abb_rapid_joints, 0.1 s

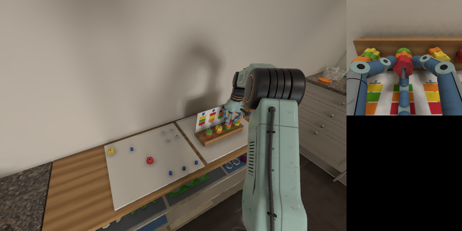R joints 41 40 73 4 63 -102, 453 -395 112, 0 1 -100, 51 86 0, 29, tips 0 -24 146, 19 11 147, -19 10 146. Torso joints 308. Base. Head -27 39. Camera 46 171 662, 69 -35 -63, -45 -89 0
MoveAbsJ [41.1,40.2,73.2,4.1,63.1,-102.3], vmax, fine, tool0;
g_MoveTo 28.6;
Set_thumb [0.0,-23.7,146.2];
Set_index [19.2,10.5,146.5];
Set_middle [-18.6,10.5,146.2];
Set_torso [308.3];
Set_base [0.0,0.0,0.0];
Set_head [-27.0,39.4];

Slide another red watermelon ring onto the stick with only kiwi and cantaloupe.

MoveAbsJ [41.2,40.1,73.1,4.1,63.2,-102.4], vmax, fine, tool0;
g_MoveTo 28.4;
Set_thumb [0.0,-24.7,146.2];
Set_index [20.2,11.5,146.5];
Set_middle [-19.6,11.5,146.2];
Set_base [0.0,0.1,0.0];
